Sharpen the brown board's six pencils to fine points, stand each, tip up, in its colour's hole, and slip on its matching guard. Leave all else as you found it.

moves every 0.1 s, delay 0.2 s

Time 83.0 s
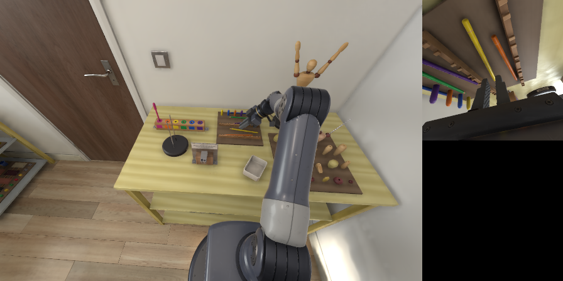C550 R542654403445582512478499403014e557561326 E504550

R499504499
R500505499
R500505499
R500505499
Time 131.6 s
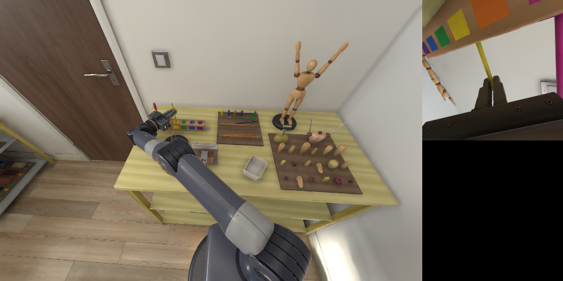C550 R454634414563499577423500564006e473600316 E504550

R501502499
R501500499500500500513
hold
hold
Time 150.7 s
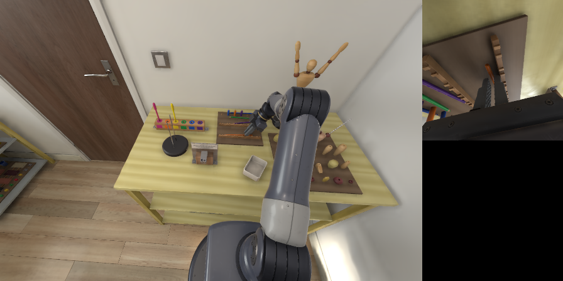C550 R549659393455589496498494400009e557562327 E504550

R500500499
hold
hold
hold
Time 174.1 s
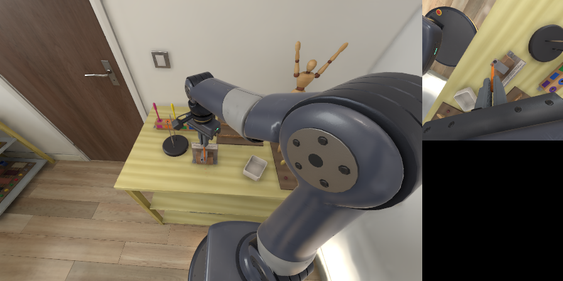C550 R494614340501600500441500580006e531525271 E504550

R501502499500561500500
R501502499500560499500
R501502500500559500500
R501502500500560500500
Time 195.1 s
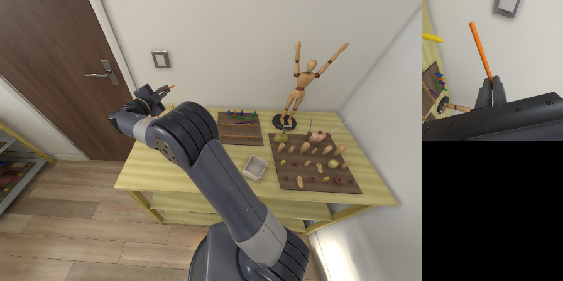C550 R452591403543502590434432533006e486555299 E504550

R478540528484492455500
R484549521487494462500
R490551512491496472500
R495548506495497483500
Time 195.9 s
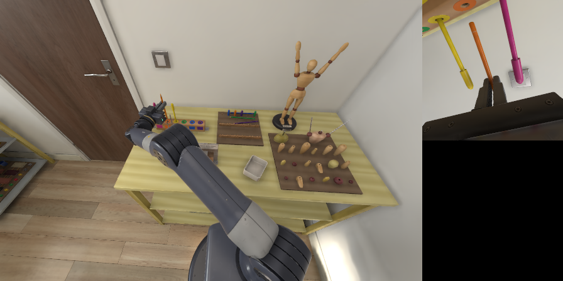C550 R442622416533499594406500533006e476580311 E504550

hold
hold
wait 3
R501498499
hold
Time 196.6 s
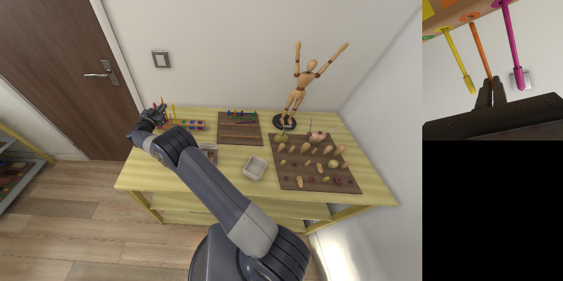C550 R442624416533499594406501533006e476581311 E504550

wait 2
R501500499
R501502499
R501503499
R501504499
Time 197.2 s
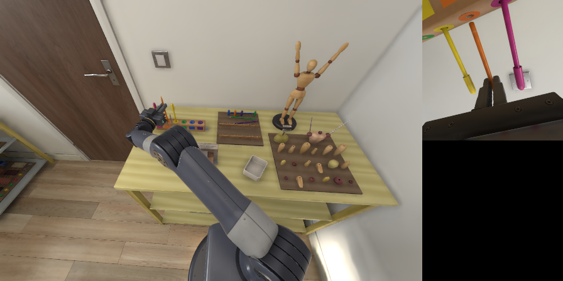C550 R442624416533499594406501533006e476581311 E504550

R501504499
R501503499
R501503499
R501504499
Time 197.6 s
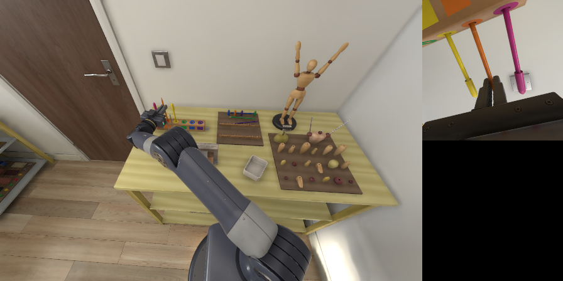C550 R442626416533499594406500533006e476582312 E504550

R501503499
hold
hold
R501501499
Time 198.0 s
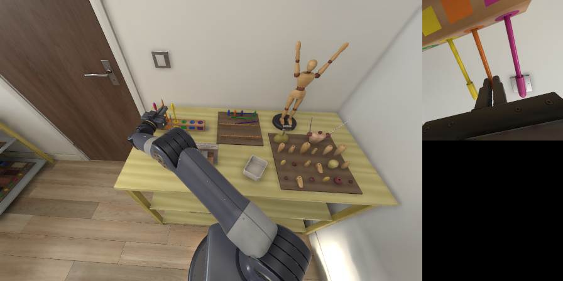C550 R442628416533499594406500533006e475583312 E504550

R501504499
R501508499
R501511499
R501512499
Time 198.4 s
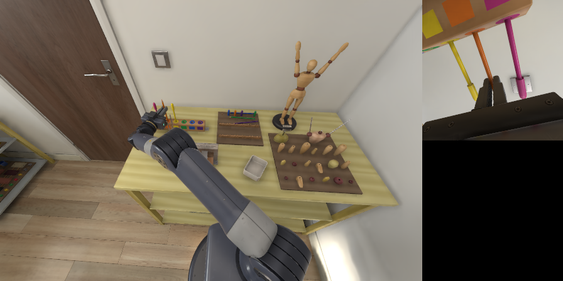C550 R442629416533499594406500533006e475585312 E504550

R501512499
R501509499
R501505500
R501502500
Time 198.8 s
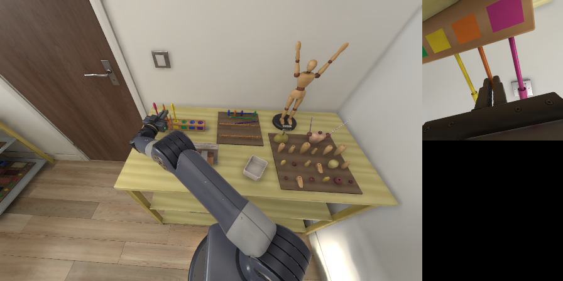C550 R442635415533499594406500533006e474588313 E504550

R501500499500500500513
hold
hold
hold
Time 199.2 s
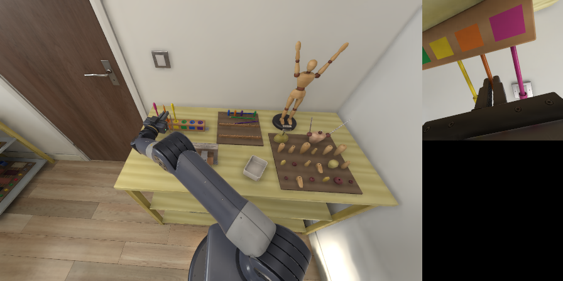C550 R442636416533499594406500533012e474589313 E504550

hold
hold
hold
hold
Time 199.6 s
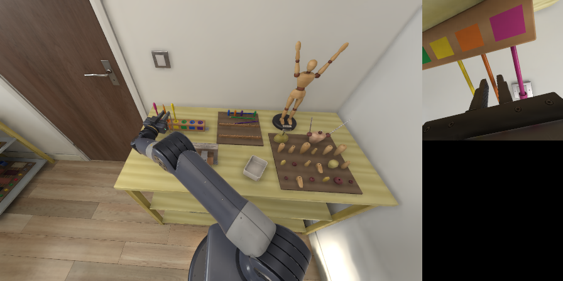C550 R442636416533499594406501533019e474589313 E504550

hold
hold
R500497496
R498495491
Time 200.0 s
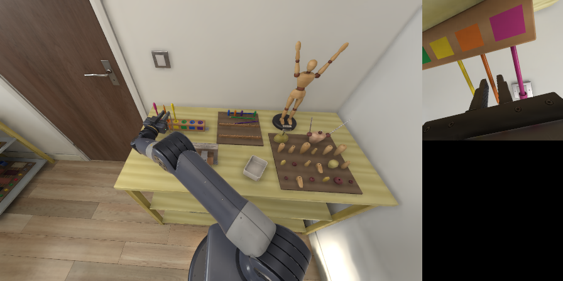C550 R442636416533499594406501533019e474589313 E504550

R495491481
R492486473500500501500
R490479463500500504500
R491473457500500508500
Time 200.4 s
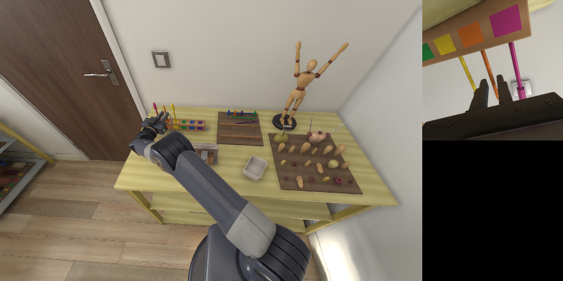C550 R440633410533499594406500533019e473583309 E504550

R495465455500500515500
R501461458500501522503
R511455465500502529500
R520453473499503534500
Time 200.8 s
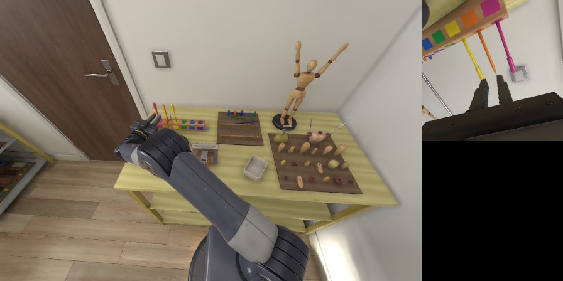C550 R437619390532505595408480532021e475566297 E504550

R531455486499504536500
R539459496499506537500
R546467507499507536500
R550475514498509536500
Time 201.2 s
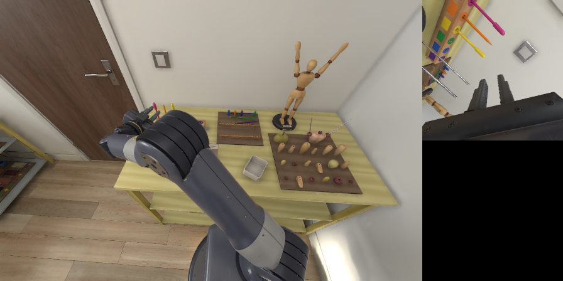C550 R449600383530522593432436537022e492544287 E504550

R552485520498510536500
R552492524498511535500
R553499527497513535500
R552505527497514534500
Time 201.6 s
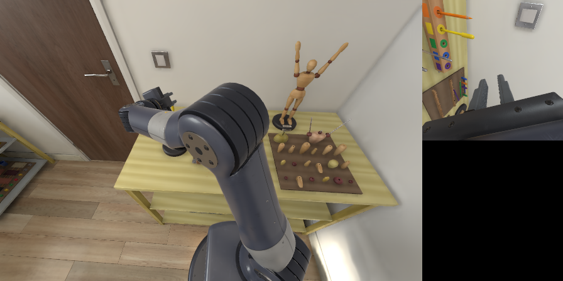C550 R471593391526539588481412544022e510534285 E504550

R551511528497515534500
R550516529496516533500
R549521529496518532500
R547524528495519531500
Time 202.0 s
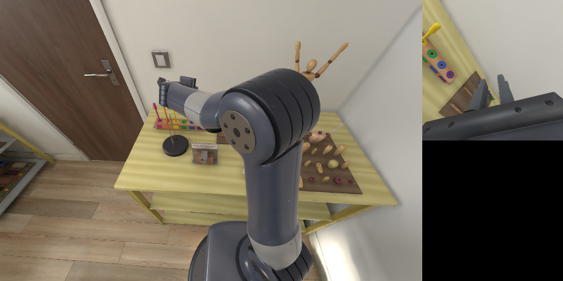C550 R490596401521553582530417546022e520532288 E504550

R545528528495520531500
R542530527495521530500
R540534526494522529500
R540537525493523528500
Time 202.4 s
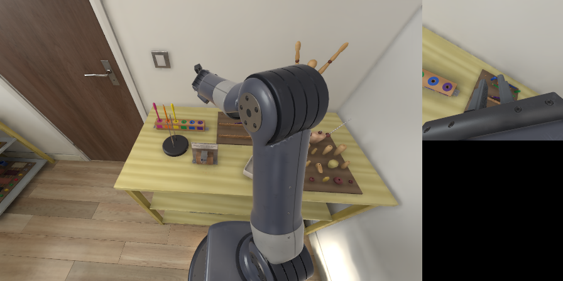C550 R510608414515567573576445535022e526536299 E504550

R537538524493521525500
R535540523494520522500
R532542522495516516500
R530544521496512512500
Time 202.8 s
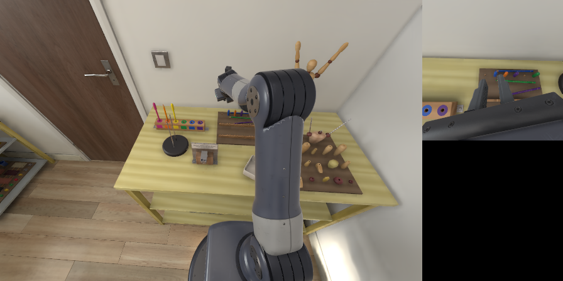C550 R529627426507579560599487505022e533545314 E504550

R522540517498507507500
R514533512
R506522506
R502512503
